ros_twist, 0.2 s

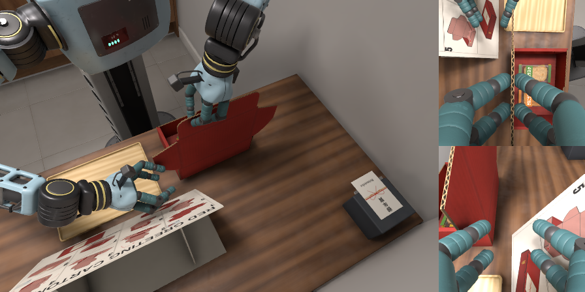R 466 -179 141, 21 81 -55, 97 -26 -2, 42, tips 18 -29 131, 19 29 131, -19 29 131, -19 -29 131. L 459 -44 281, -9 -25 -97, -96 26 2, 0, tips 19 9 132, 19 -8 132, -19 -8 132, -19 9 132. Base. Camera 737 -270 774, -35 36 -87, 68 73 3

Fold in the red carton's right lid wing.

right_twist: {linear: {x: -0.007, y: 0.024, z: 0.001}, angular: {x: 0.00, y: 0.00, z: 0.00}}
right_gripper: {position: 0.042}
right_thumb: {thumb_x: 0.000, thumb_y: 0.000, thumb_z: 0.000}
right_index: {index_x: 0.000, index_y: 0.000, index_z: 0.000}
right_middle: {middle_x: 0.000, middle_y: 0.000, middle_z: 0.000}
right_ring: {ring_x: 0.000, ring_y: 0.000, ring_z: 0.000}
left_twist: {linear: {x: 0.000, y: 0.000, z: -0.013}, angular: {x: 0.00, y: 0.00, z: 0.00}}
left_gripper: {position: 0.000}
left_thumb: {thumb_x: 0.000, thumb_y: -0.068, thumb_z: -0.040}
left_index: {index_x: 0.000, index_y: 0.105, index_z: -0.067}
left_middle: {middle_x: 0.000, middle_y: 0.104, middle_z: -0.067}
left_ring: {ring_x: 0.000, ring_y: -0.087, ring_z: -0.058}
cmd_vel: {linear: {x: 0.000, y: 0.000}, angular: {z: 0.00}}
